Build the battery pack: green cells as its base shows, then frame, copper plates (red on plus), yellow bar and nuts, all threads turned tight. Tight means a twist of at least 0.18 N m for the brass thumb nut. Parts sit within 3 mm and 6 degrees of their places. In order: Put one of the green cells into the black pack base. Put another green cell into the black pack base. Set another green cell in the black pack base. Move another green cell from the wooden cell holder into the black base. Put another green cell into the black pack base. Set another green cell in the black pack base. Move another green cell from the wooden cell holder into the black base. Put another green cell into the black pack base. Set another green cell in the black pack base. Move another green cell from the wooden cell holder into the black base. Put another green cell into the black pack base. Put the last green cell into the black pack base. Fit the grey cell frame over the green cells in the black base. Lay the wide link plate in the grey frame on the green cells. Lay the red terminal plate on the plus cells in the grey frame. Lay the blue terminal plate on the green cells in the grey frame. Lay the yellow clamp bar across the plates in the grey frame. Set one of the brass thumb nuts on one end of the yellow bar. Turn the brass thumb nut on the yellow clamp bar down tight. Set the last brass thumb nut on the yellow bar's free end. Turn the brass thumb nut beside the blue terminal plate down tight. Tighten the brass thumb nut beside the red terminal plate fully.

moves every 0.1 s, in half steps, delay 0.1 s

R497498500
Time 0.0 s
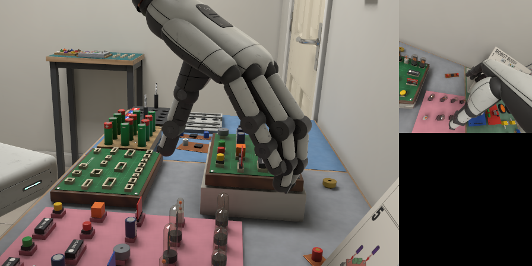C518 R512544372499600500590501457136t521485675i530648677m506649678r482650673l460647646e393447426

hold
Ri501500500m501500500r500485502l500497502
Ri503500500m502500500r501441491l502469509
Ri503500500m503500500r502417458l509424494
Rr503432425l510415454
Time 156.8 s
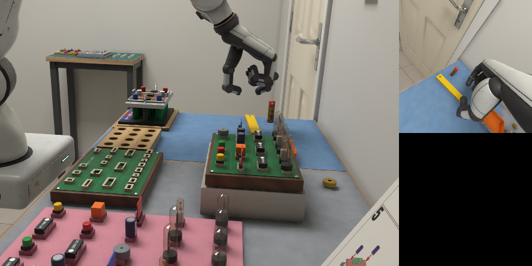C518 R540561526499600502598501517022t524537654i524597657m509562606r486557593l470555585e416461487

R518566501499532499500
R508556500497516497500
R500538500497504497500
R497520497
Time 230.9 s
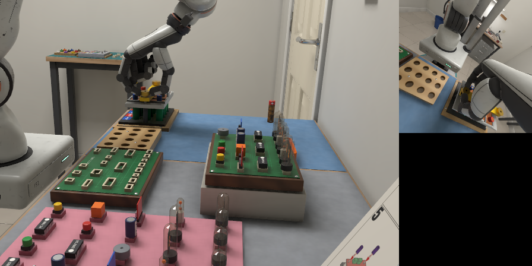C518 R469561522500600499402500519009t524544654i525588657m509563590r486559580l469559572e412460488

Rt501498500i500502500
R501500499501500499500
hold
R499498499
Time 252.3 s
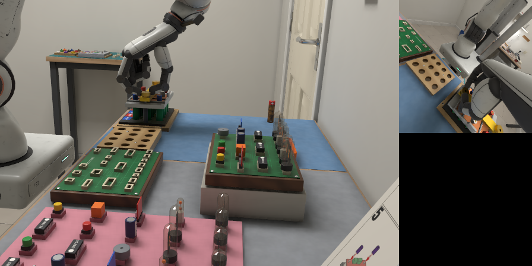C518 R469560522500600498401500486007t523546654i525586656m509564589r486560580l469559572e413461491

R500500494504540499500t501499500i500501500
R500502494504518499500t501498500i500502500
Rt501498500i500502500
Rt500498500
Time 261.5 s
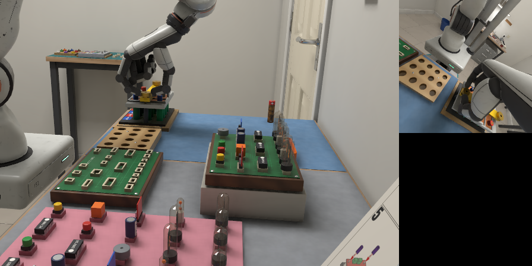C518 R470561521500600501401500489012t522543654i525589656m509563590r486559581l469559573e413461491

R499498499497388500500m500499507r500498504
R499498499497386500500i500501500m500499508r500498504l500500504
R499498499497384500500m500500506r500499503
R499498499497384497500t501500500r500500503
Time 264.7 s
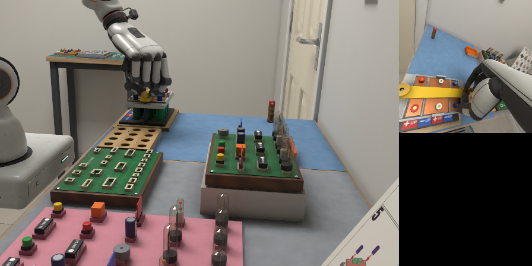C518 R470561521500600500582500442006t522546655i525585655m509561598r486557588l470557579e373458465

R500500497499522501500m500500496r500501496l500501497
Rt506519491i503484492m500500496r500501496l500501497
Rt506520490m500500496r500501496l500501497
Rt506521490i503483492m500501497r500501497l500501497
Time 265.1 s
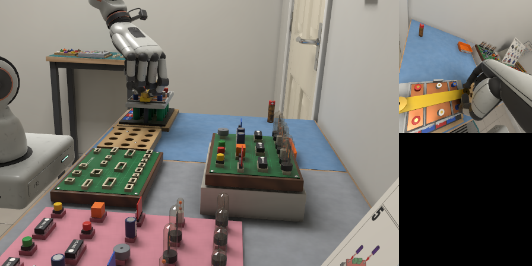C518 R470561521500600500573500432006t521546655i525585655m509561593r486558583l470558575e378456470

R500500497500504500500m500502498r499502497l500501497
R500500497500514500500m500502498
R500500497500524500500
R500500497500528500500t507521489m500501499r500502499
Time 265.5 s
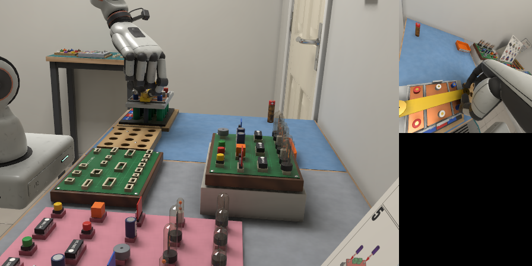C518 R470561521500600500569500427007t521546655i525585656m509563590r486560580l469560572e379456471

R499500499500526500500
R500500500500514500500
R501500499
hold
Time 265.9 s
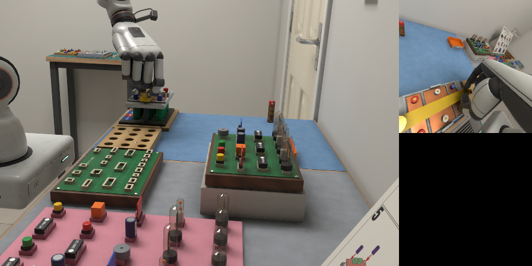C518 R470561521500600500558500418008t522546655i525585656m509564589r486561579l469560572e383456475

hold
R501500499500520500500
R501500499500540500500
R501500499500544500500
R501500499500536500500
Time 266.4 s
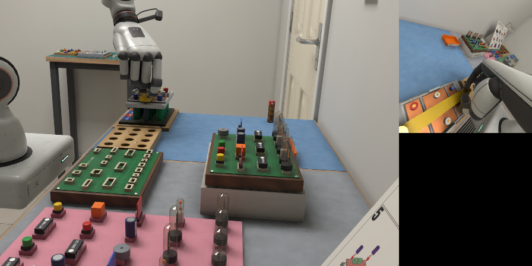C518 R470561521500600500545500411007t522546655i525585656m509564589r486561579l469560572e386456478

R501500499500522500500
hold
Rt508522489
hold
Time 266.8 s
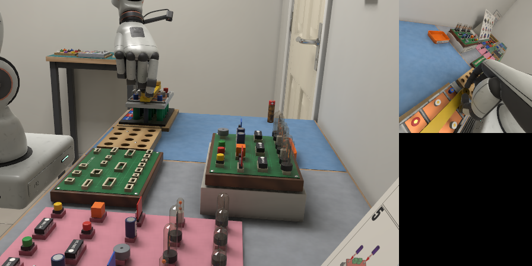C518 R470561521500600499529499404007t521546655i525585656m509564589r486561579l469560572e390456482

R501500499501502501500
R501500499501514501500
R501500499500524500500
R501500499500528500500
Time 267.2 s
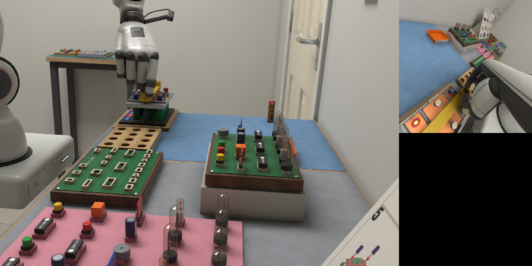C518 R470561521500600500525500403007t522546655i525585656m509564589r486561579l469560572e391456483

R501500499500526500500
R501500499500516500500
hold
hold
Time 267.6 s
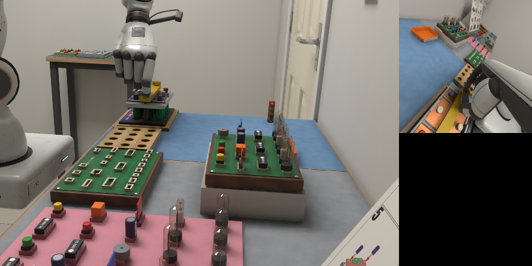C518 R470561521500600499509499400007t521546655i525585656m509564589r486561579l469560572e394456487

R501500499501520501500t509522489i503484492
R501500499501538499500
R501500499500542500500
R501500499500538500500
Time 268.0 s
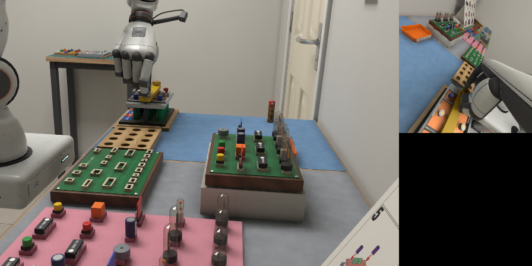C518 R469561521501600500491500400007t522546655i525585656m509564589r486561579l469560572e398457490

R501500499501524501500
hold
hold
R500500497500520500500
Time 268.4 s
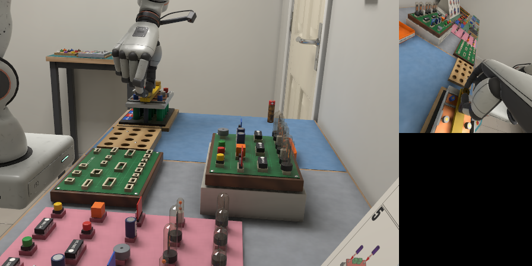C518 R469561521500600500478500403007t522546655i525585656m509564589r486561579l469560572e400458491

R500500497500538500500
R501500499500542500500
R501500499500538500500
R500500497500524500500
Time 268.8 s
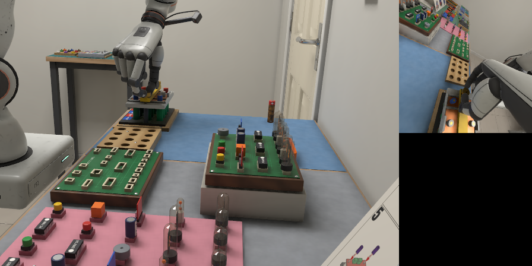C518 R470561522500600500458500409007t522546655i525586656m509564589r486561579l469560572e404459493

hold
Rt510521489
hold
R500502497503504500500
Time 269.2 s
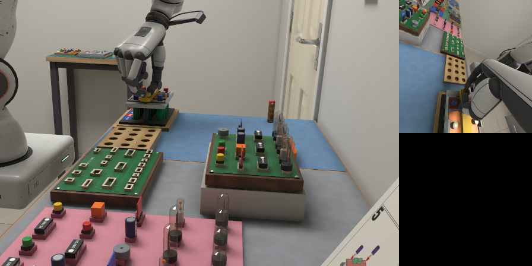C518 R470561521500600499449499414007t523546654i525586656m509564589r486561579l469560572e406459494

R500502497503514500500
R500500497500526500500
R500500497500530500500
R500502497500526500500
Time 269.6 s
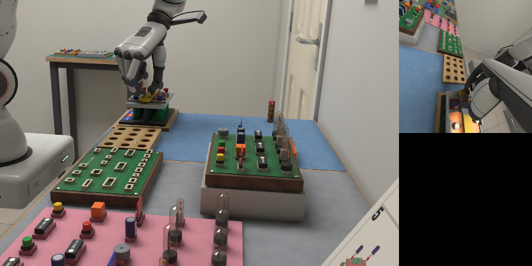C518 R470561522500600500439500421007t524546654i525586656m509564589r486561579l469560572e408460494

R500502497501516501500
hold
hold
R500502497500522500500
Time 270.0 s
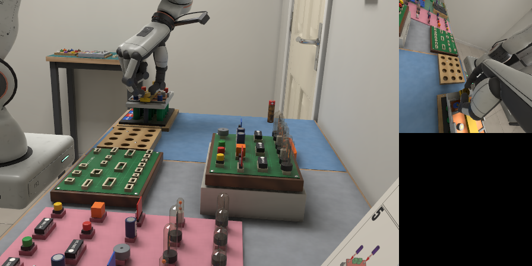C518 R470561522500600500432500426007t524546654i525586656m509564589r486561579l469560572e409460494

R500502497500540500500
R500502497500544500500
R500502497501540499500
R500502497503524500500
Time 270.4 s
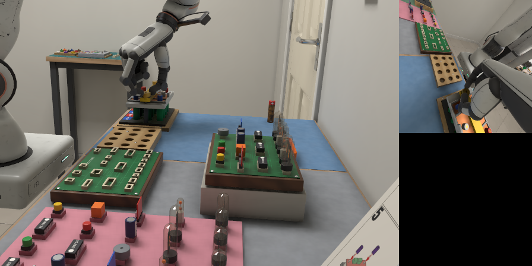C518 R470561522500600499418499442007t524546654i525586656m509564589r486561579l469560572e411461494

hold
R500500497500504500500
hold
hold
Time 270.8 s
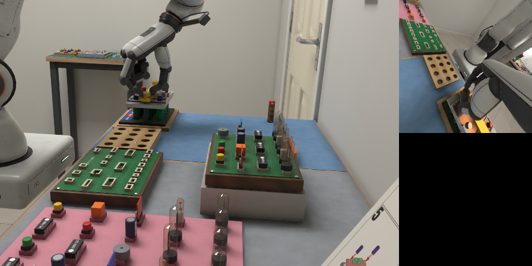C518 R470561522500600500413500451007t524546654i525586656m509564589r486561579l469560572e412461494

R500502497503520500500
R500502497501540499500
R500502497500546500500
R500502500501540501500
